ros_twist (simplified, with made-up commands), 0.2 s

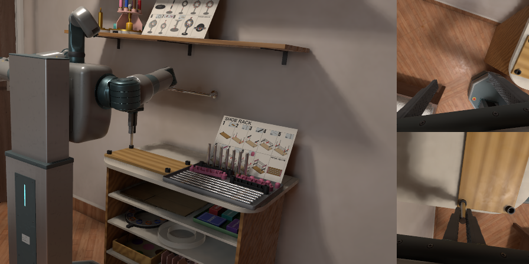R 618 179 120, 0 1 -100, -100 6 0, 15. L 416 481 262, 0 0 -100, 39 -92 0, 128. Base. Camera -956 -1132 602, 85 47 -22, 50 -86 8

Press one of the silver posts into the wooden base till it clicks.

right_twist: {linear: {x: 0.005, y: 0.003, z: 0.029}, angular: {x: 0.00, y: 0.00, z: 0.00}}
right_gripper: {position: 0.000}
left_twist: {linear: {x: 0.003, y: 0.002, z: -0.002}, angular: {x: 0.00, y: 0.00, z: 0.00}}
left_gripper: {position: 0.128}
cmd_vel: {linear: {x: 0.000, y: 0.000}, angular: {z: 0.00}}
